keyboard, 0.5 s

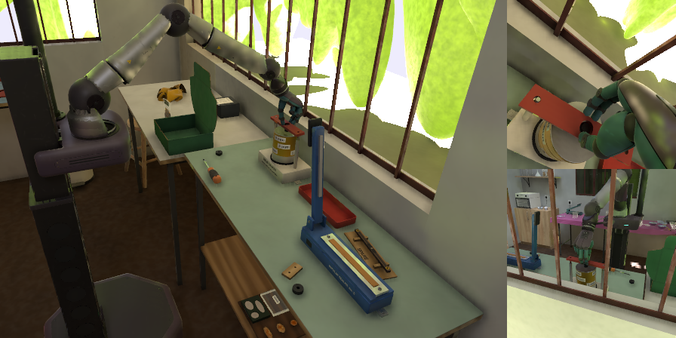R 151 595 1412, -6 100 -3, 90 7 43, 23, tips 14 27 124, 23 65 125, 6 65 125, -10 43 56, -22 42 51. Base. Camera 803, 2 50 87, 100 -3 0

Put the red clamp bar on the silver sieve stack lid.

> d1 f16 x15
